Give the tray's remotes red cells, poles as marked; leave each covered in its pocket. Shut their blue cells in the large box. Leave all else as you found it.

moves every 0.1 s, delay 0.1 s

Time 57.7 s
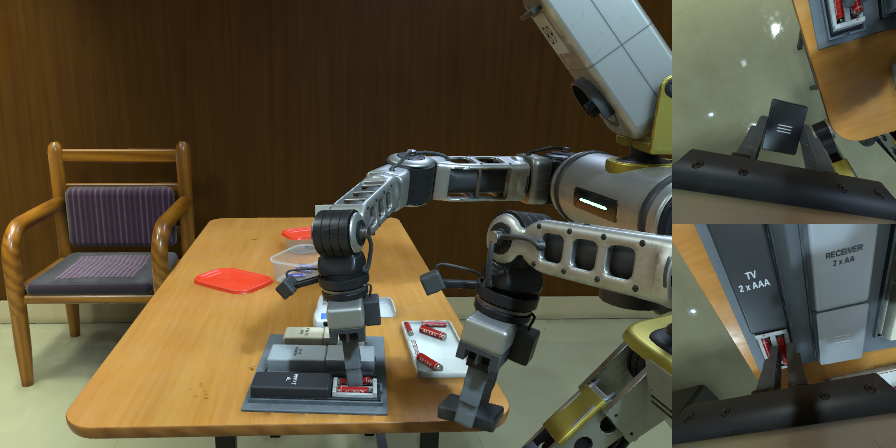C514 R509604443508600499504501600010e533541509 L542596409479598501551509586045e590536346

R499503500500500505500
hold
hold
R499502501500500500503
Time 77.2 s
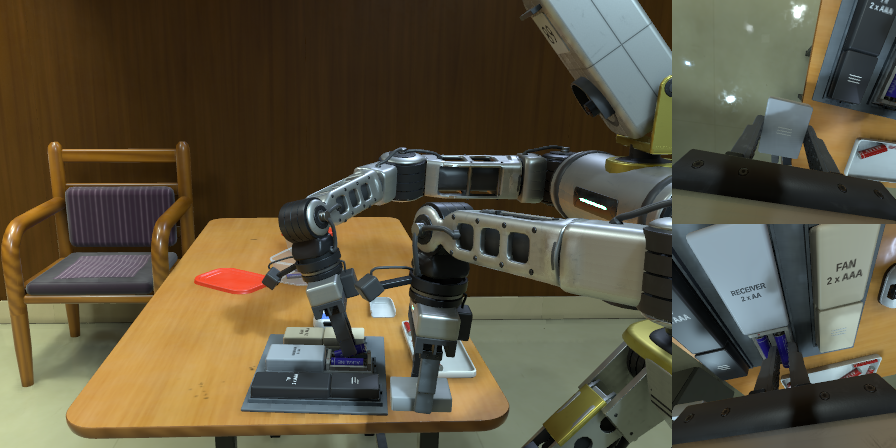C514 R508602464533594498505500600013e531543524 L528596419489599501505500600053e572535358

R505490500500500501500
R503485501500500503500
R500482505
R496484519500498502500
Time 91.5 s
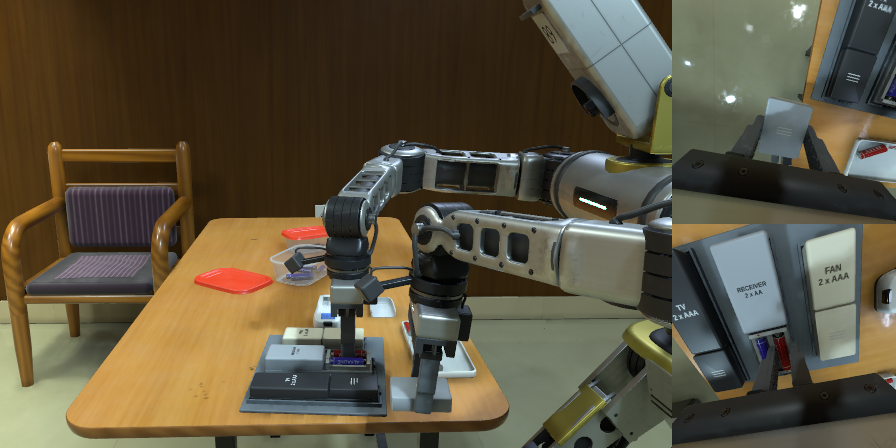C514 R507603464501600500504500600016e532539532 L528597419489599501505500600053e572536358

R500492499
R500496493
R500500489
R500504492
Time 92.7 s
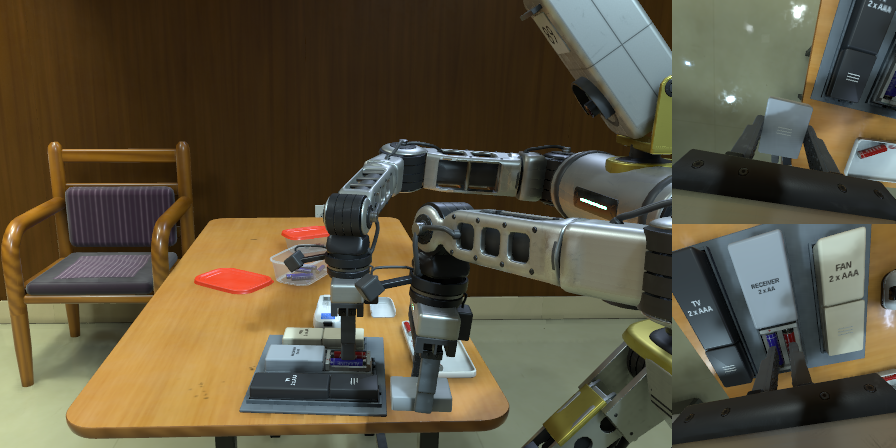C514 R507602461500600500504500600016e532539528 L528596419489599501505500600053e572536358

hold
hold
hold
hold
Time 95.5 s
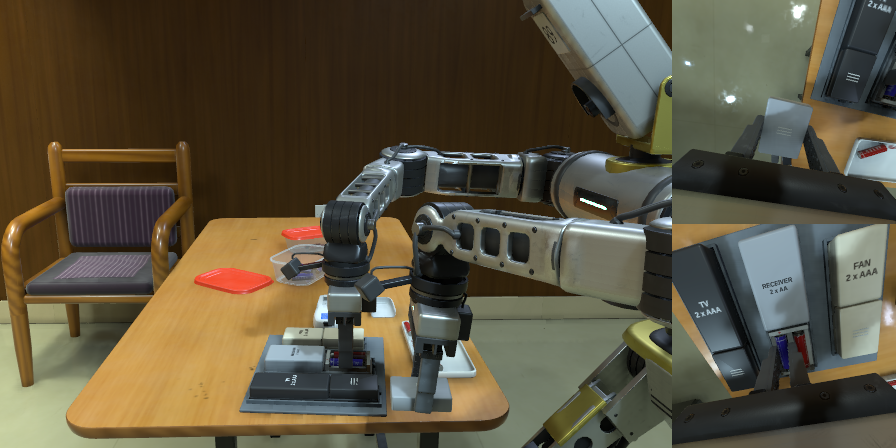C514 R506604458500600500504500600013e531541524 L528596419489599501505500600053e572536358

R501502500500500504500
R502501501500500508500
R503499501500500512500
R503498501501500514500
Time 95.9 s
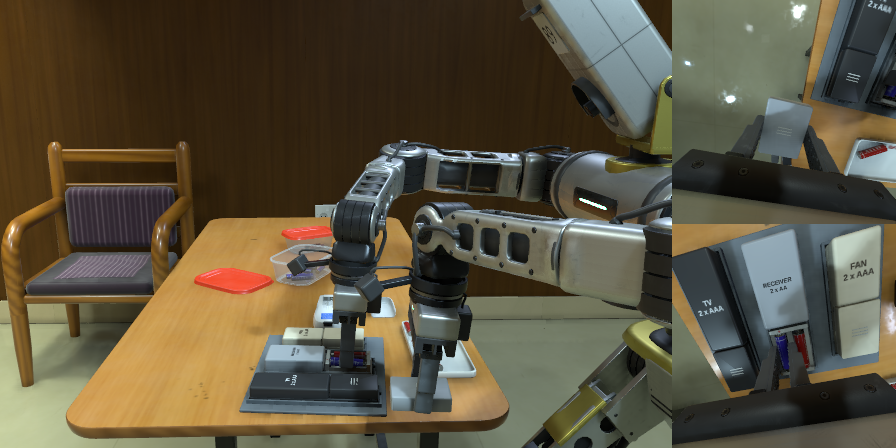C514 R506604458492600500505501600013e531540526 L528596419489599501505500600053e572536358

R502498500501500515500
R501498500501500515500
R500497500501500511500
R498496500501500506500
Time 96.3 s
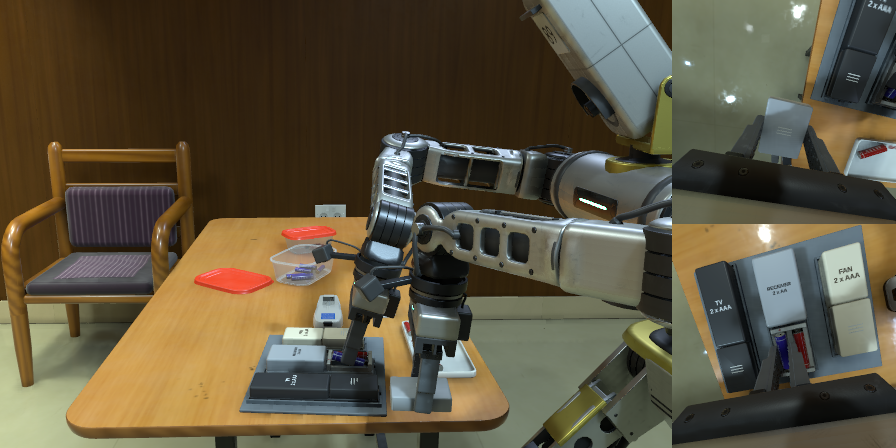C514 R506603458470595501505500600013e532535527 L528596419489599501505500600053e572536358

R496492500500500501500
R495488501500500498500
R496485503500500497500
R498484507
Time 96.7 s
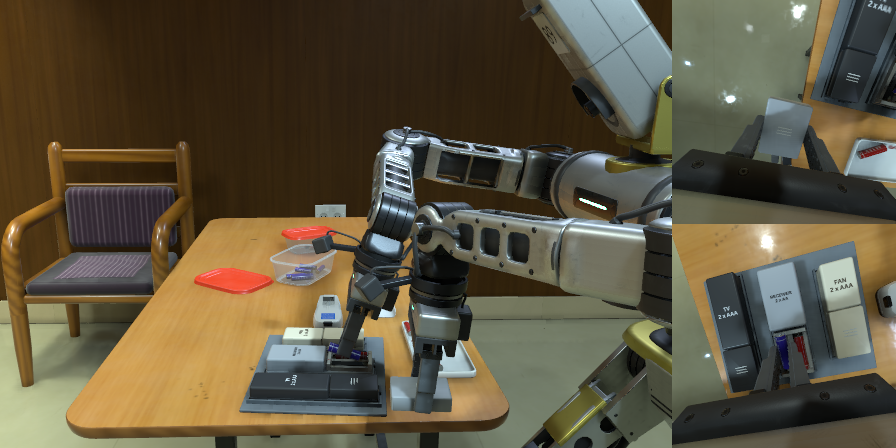C514 R505599458469595501505500600013e532533527 L528596419489599501505500600053e572536358

R496486521499502498500
R494490534499503498500e505494533
R493492544499504497500e508494539
R492492548499504496500e511496542
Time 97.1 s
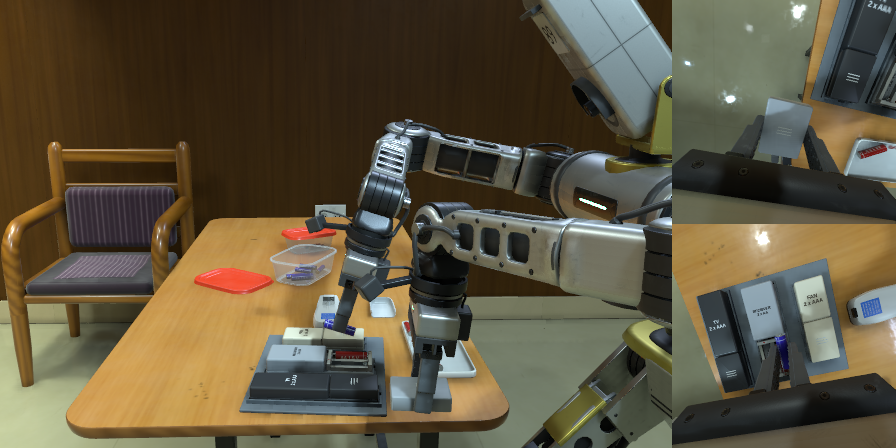C514 R503593469472596501508501600013e533531536 L528596419489599501505500600053e572536358

R492492549499504496500
R492492549499505496500
R492493549499505497500
R492494550499504497500
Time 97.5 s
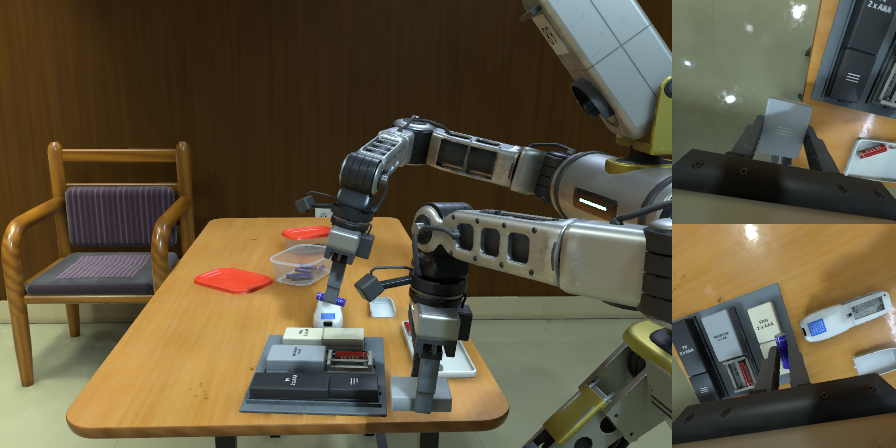C514 R499589491477597501515503599013e539530554 L528596419489599501505500600053e572536358

R492495550499504496500
R492495549499505496500
R492497549500505496500e519500525
R492498550500504497500
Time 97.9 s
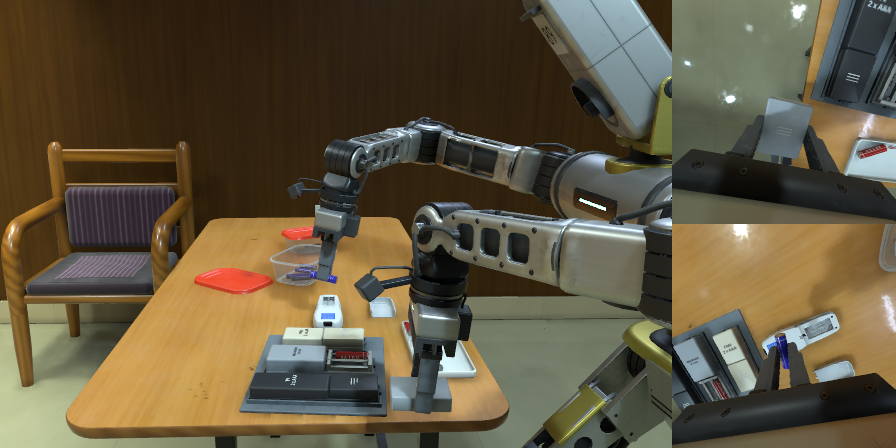C514 R495587513483599500521504598013e547532569 L528596419489599501505500600053e572536358

R492498550499504497500
R491499550499505496500
R491501550500505496500
R492502549500504497500
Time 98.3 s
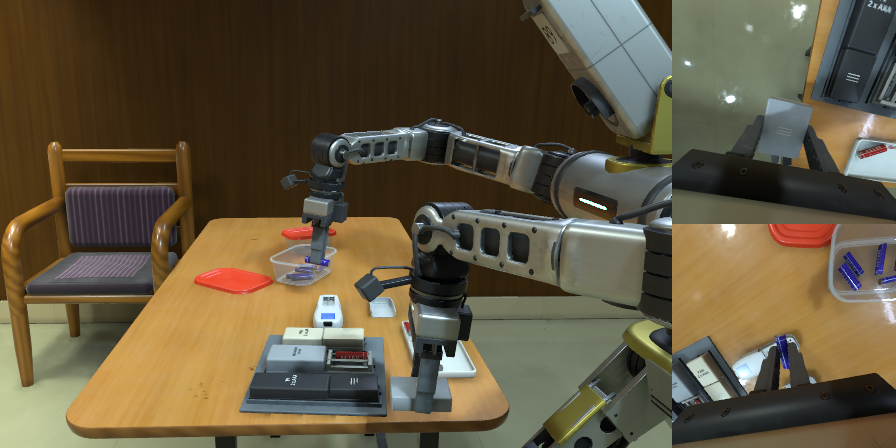C514 R491587535489599500528503596013e555533578 L528596419489599501505500600053e572536358

R492502550500504497500
R492503550500505497500
R492504549500505497500
R492505549500504496500
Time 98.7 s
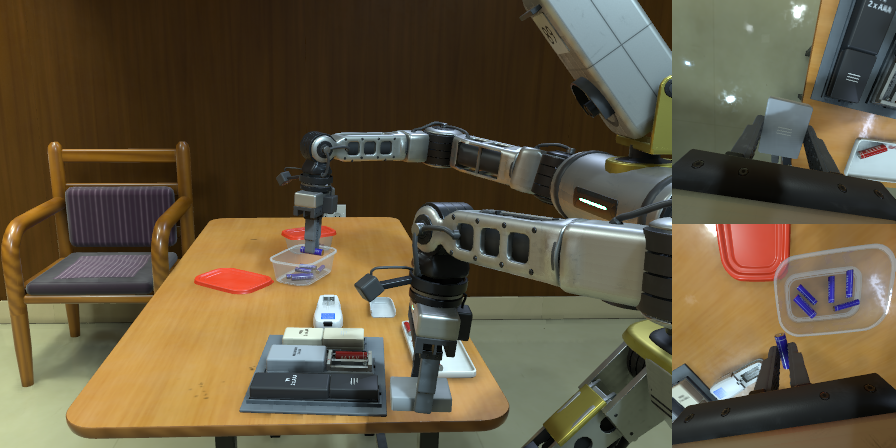C514 R488588557493600500535503594013e559536582 L528596419489599501505500600053e572536358

R492505549500504496500e497501497
R492506547500504497500e495500495
R493504539501504498500e492500493
R496504528501503498500
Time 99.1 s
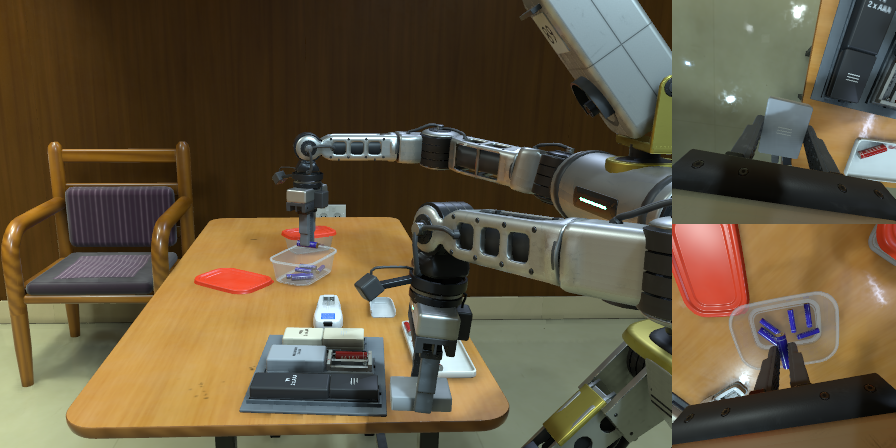C514 R484591580500600499541501591013e557536580 L528596419489599501505500600053e572535358

R497501514
R499500505
hold
hold
hold
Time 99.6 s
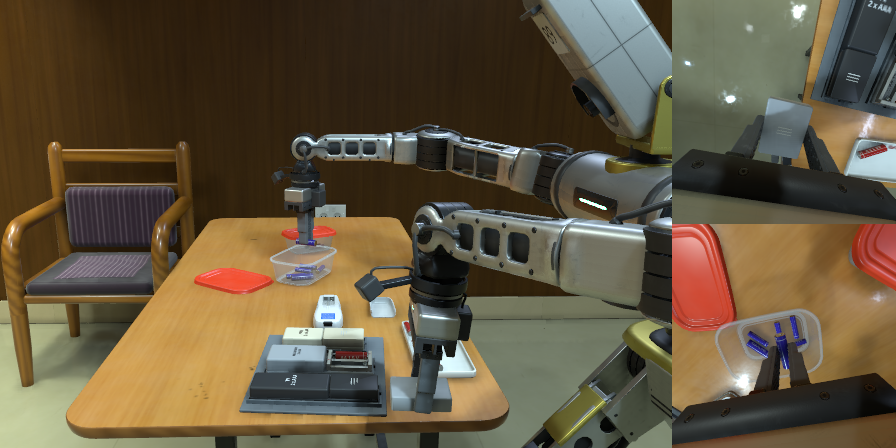C514 R483591584500600500542500591013e555537579 L528596419489599501505500600053e572536358

R499508504
R498517508
R498525506
R499527502
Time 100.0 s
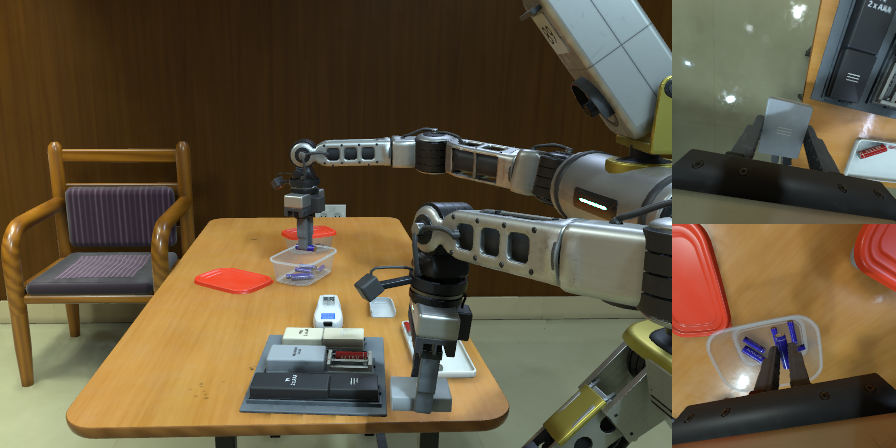C514 R483596586500600500542500591013e555538579 L528596419489599501505500600053e572536358

R500522501
R500515500
R500508500
R500504500
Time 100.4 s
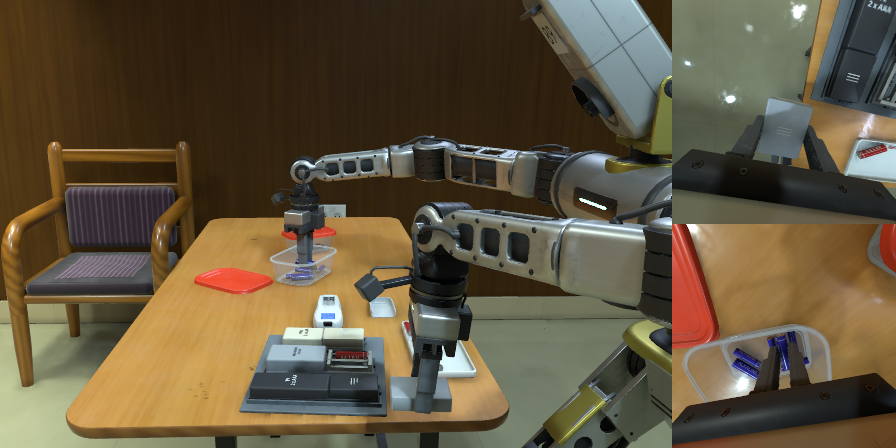C514 R483605586500600500542500591013e554542578 L528596419489599501505500600053e572536358

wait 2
R500500500
hold
R500500500500500500510
R500500500500500500505
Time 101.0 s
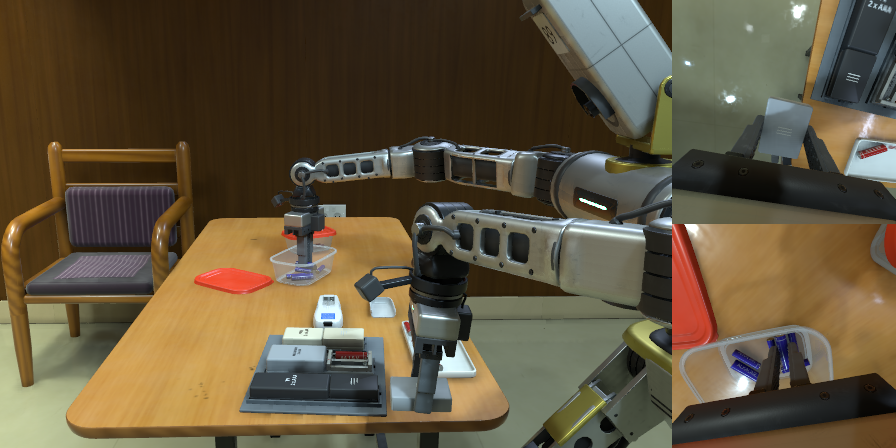C514 R483605586500600500542500591013e554543578 L528596419489599501505500600053e572536358

hold
hold
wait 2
R500489500
R501478498500499500500
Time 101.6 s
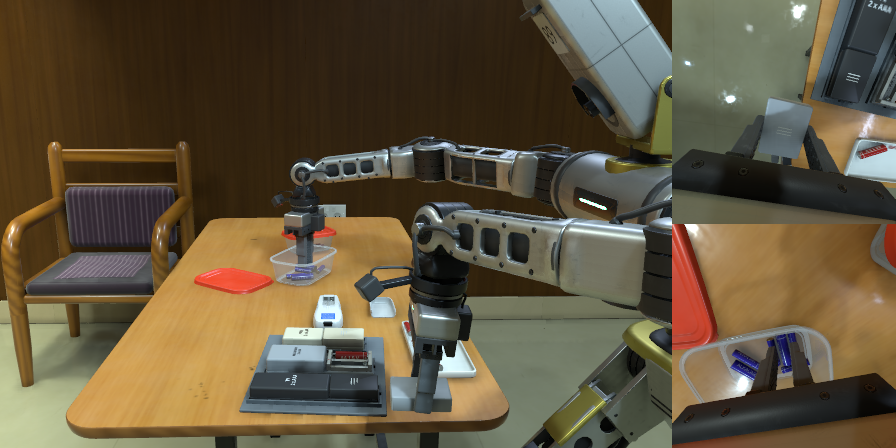C514 R483605586500600500542500591018e554543578 L528596419489599501505500600053e572536358

R505477488500493500500
R510482477500486500500
R514484467500480500500
R518485460500476500500
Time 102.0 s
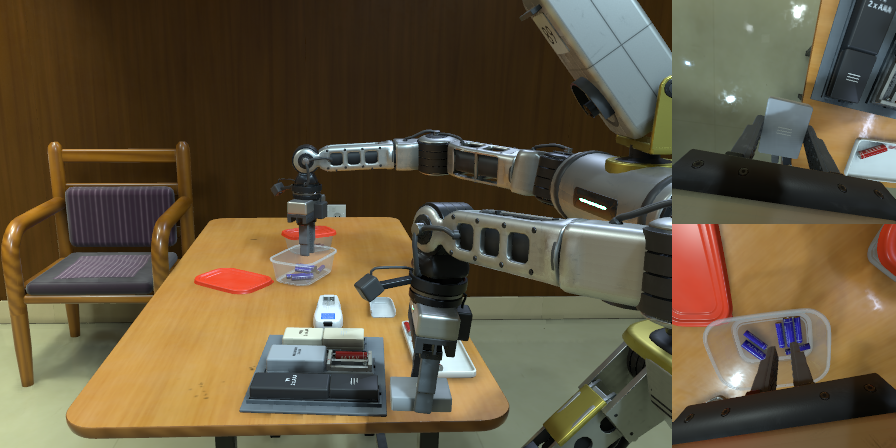C514 R486596579500600500528500596018e559538582 L528596419489599501505500600053e572536358

R522491452500471500500
R524497446499468499500e508495505
R525499443499466499500
R526500441500465499500
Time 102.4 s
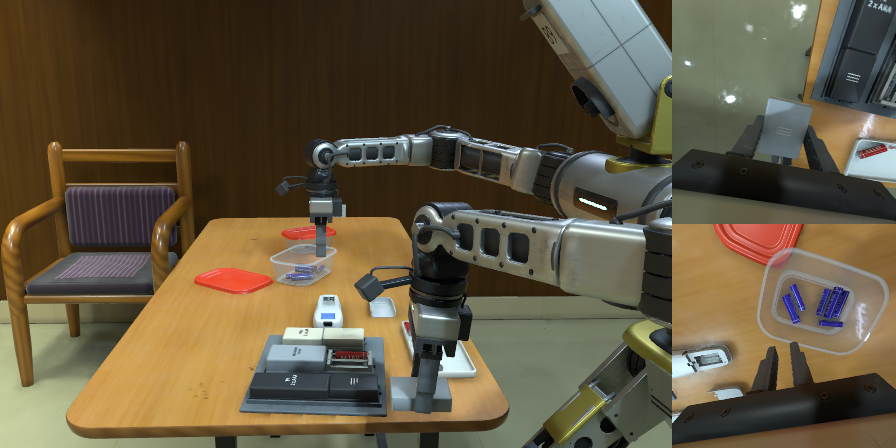C514 R494592561500600500490500600018e562537585 L528597419489599501505500600053e572536358

R526500441500465500500
R525500441499465499500
R525501442499465499500
R526501441499465499500
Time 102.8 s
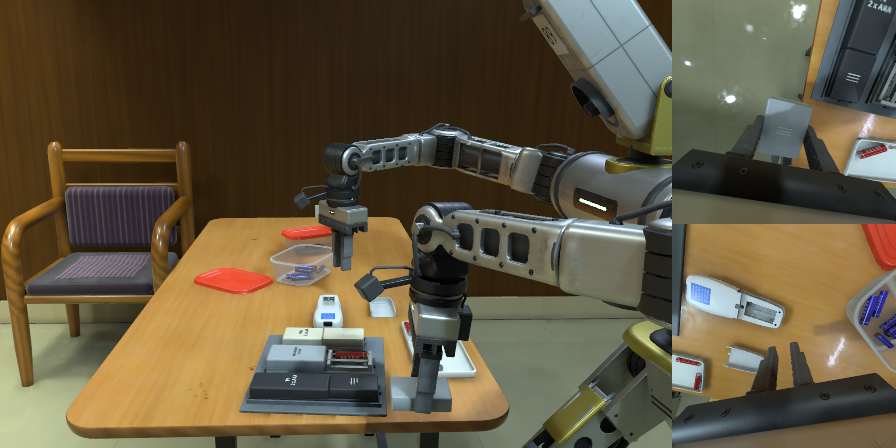C514 R506592535500600501441499581018e560536583 L528596419489599501505500600053e572536358

R526501441499465500500e478493478
R525502442500465500500
R525503443500465499500
R526505442499465499500
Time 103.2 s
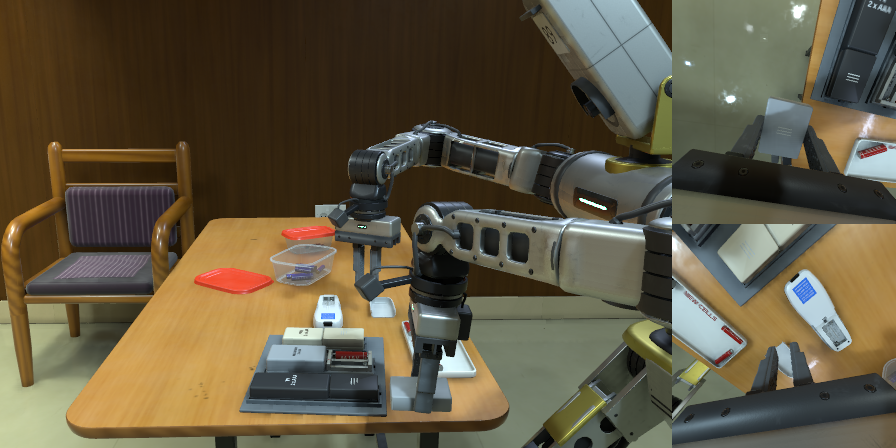C514 R517592509499600501408499539018e550534573 L528596419489599500505500600053e572536358

R526506442499466500500
R525506443500466500500e475498453
R524506445499467500500e479498451
R522507449499469500500
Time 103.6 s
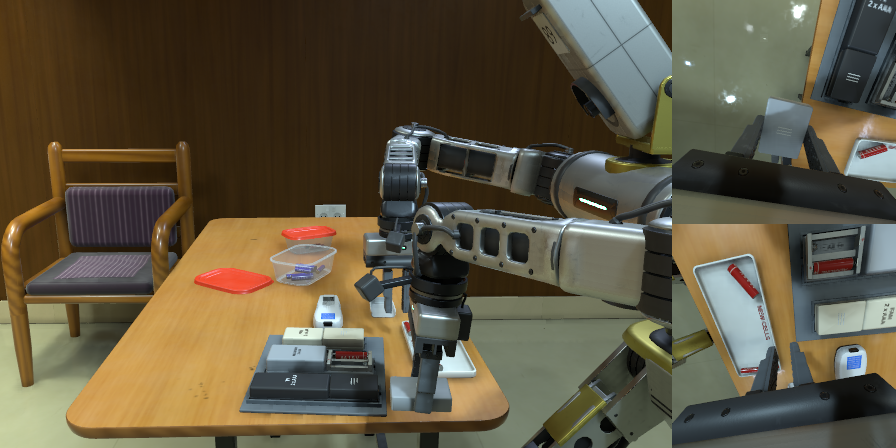C514 R529595484500600501401500486018e538533555 L528596419489599500505500600053e572535358

R517506460499476500500
R512504473500484500500
R506502487500492500500
hold
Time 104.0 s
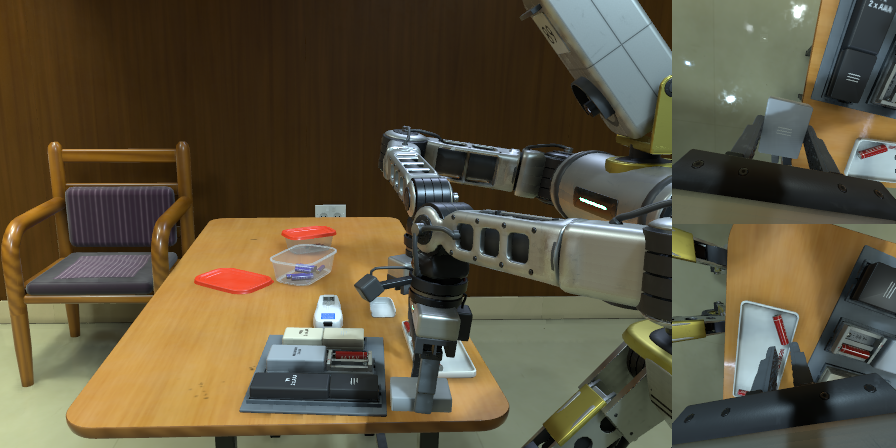C514 R537597466500600501413500451018e533534537 L528596419489599501505500600053e572535358

hold
R500500500
hold
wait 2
R501504498
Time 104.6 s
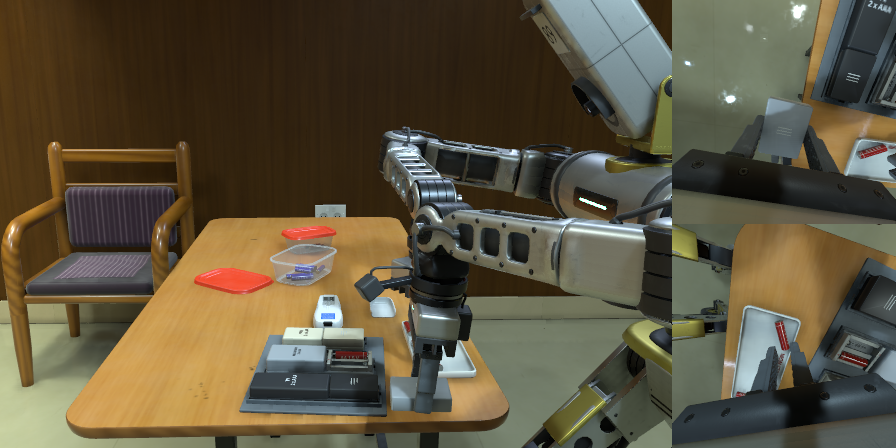C514 R537598465500600500414500449018e533534536 L528596419489599501505500600053e572535358

R503510496
R503515496
R502517497
R501515498
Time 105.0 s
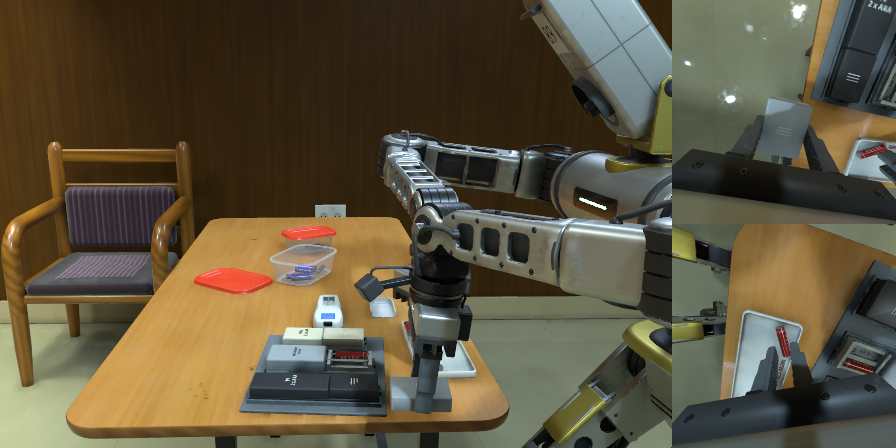C514 R538601464500600501414500449018e532536535 L528596419489599501505500600053e572535358

R501510499
R502505501
R502502501499500499500
R502501501
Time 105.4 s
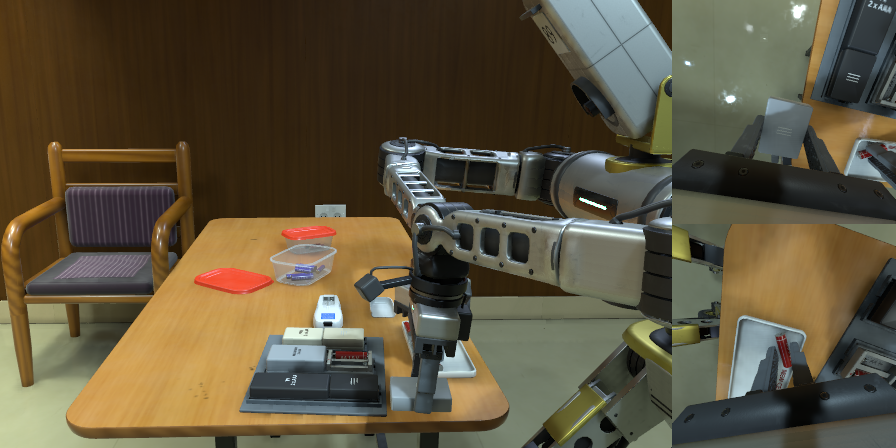C514 R539606463500600501414500449018e532539534 L528596419489599501505500600053e572535358

R501500501500500500500
R501501501
hold
R500501500
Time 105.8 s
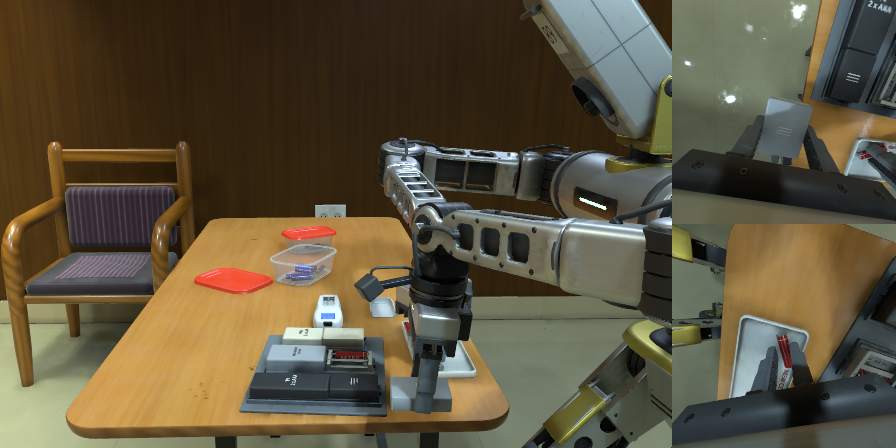C514 R539607464500600500414500449018e532539535 L528596419489599501505500600053e572535358

hold
hold
R500500500500500500493
hold
R500500500500500500495
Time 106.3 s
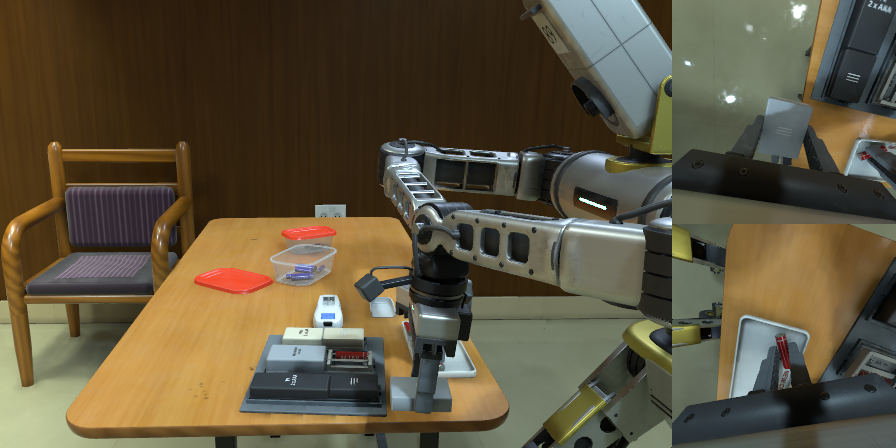C514 R539607464500600500414500449014e532539535 L528596419489599501505500600053e572535358

hold
R500500500500500500495
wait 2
R500489500
R499479500500503500500
R493481498500516500500
R486488496500530500500
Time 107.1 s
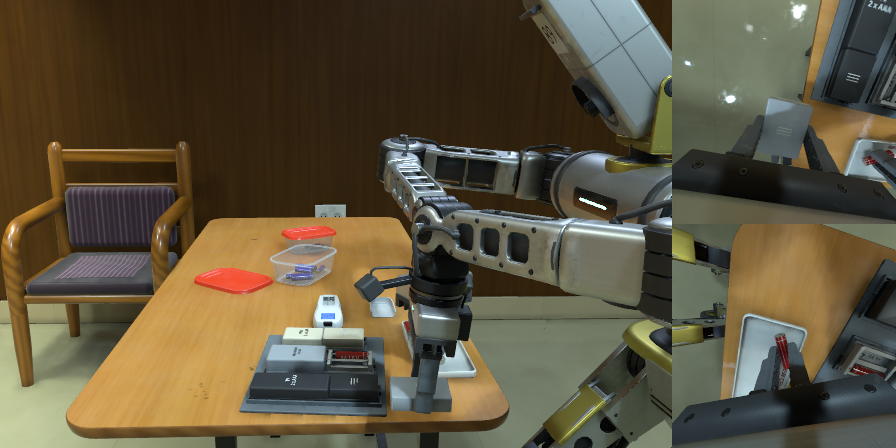C514 R539601464500600500411500454013e532536535 L528596419489599501505500600053e572535358

R481490495500539500500e501490496
R480491495500542500500e501490496
R479492495500543500500
R479493495500544500500
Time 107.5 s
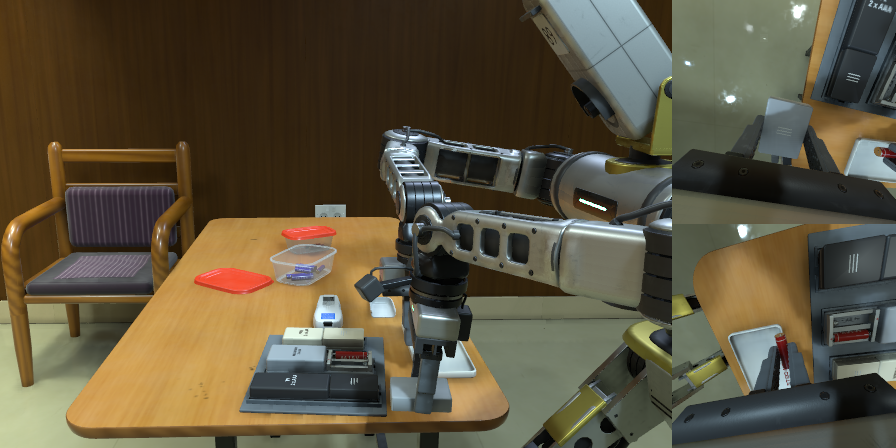C514 R532597462500600500400500503013e533533534 L528597419489599501505500600053e572536358

R480494495500544501500
R480496495500544501500
R479497494500544500500
R479498495500544500500
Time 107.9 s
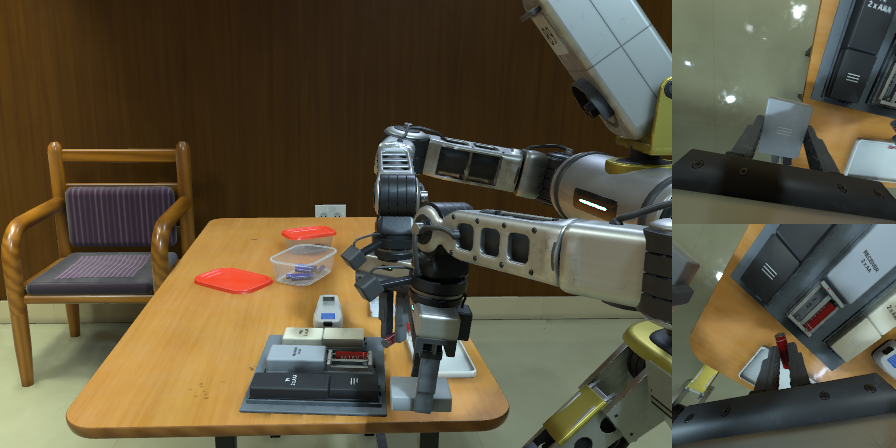C514 R523595459500600500424500565013e533532531 L528596419489599501505500600053e572536358

R480498495500544500500
R481499495500542500500
R484500496500535500500
R488500497500526501500
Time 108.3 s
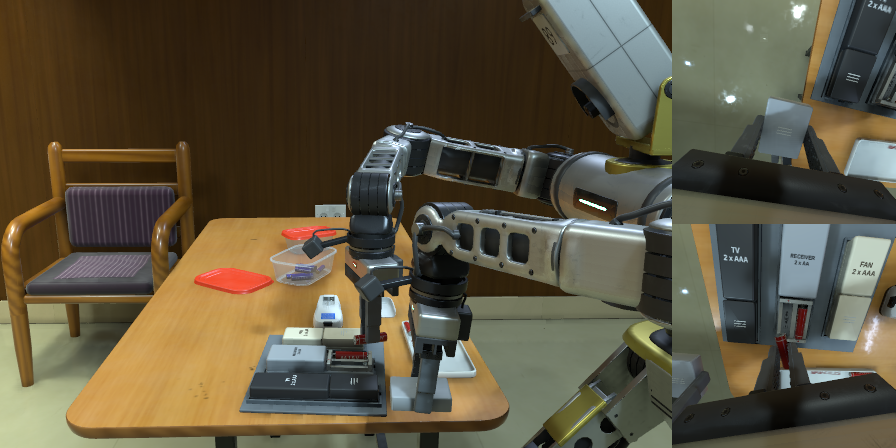C514 R513594457500600500487500599013e533531526 L528596419489599501505500600053e572536358

R493500498500514501500
R498500499500504500500
R500500500
hold
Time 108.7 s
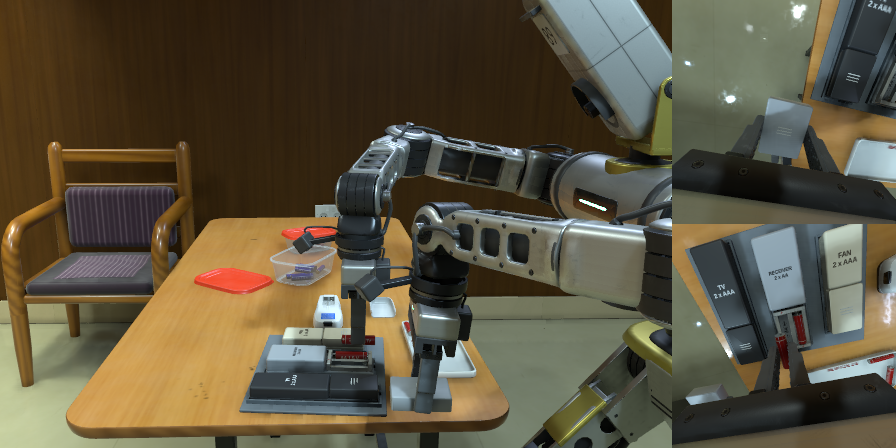C514 R510594456500600500505500600013e533531525 L528596419489599501505500600053e572536358

hold
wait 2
R498502501500500504500
R494504502501500509500
R490507503501500515500
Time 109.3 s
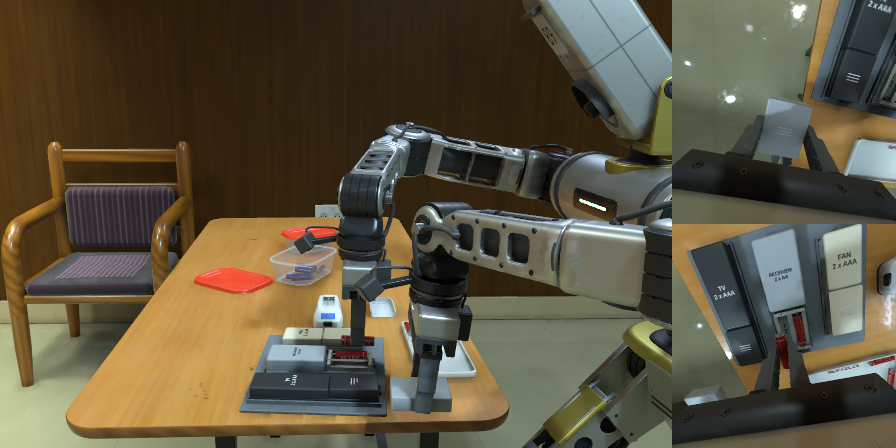C514 R510595457495600500505500600013e533531525 L528596419489599501505500600053e572536358

R488509504501500518500
R491511504501500514500
R495512502500500508500
R497512500
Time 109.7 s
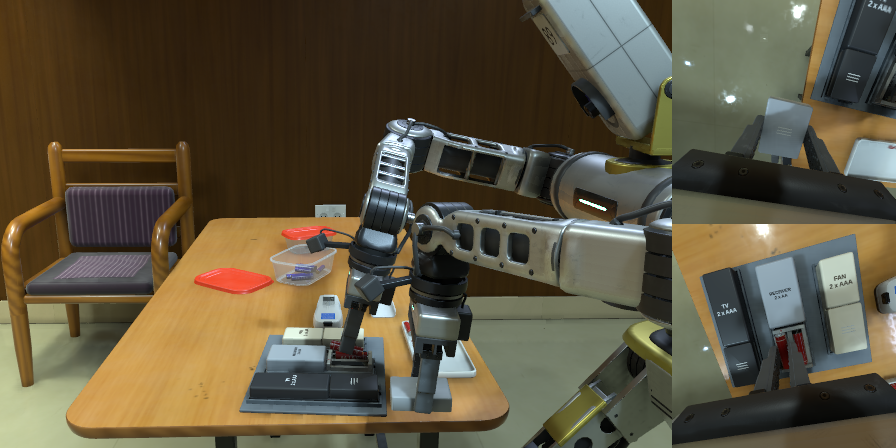C514 R505599458474597501505500600013e533529526 L528596419489599501505500600053e572536358

R499509500
R502505500
R503502500
R505501500
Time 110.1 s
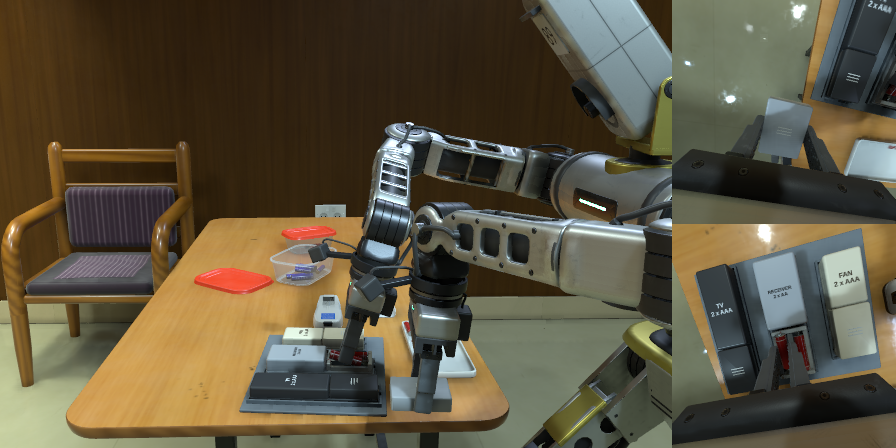C514 R505602458473596501505500600013e533531526 L528596419489599501505500600053e572536358

R506500500e500497498
R504501500500500496500e500498499
R503502500500500492500
R502503500500500489500
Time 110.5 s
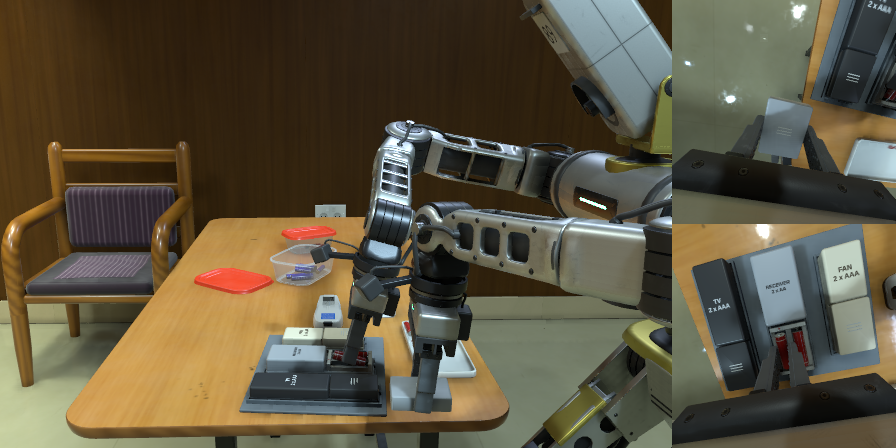C514 R507603458476597501505500600013e533530526 L528596419489599501505500600053e572535358

R502504500499500486500
R502504500499500486500
R501504500499500488500
R501504500500500492500
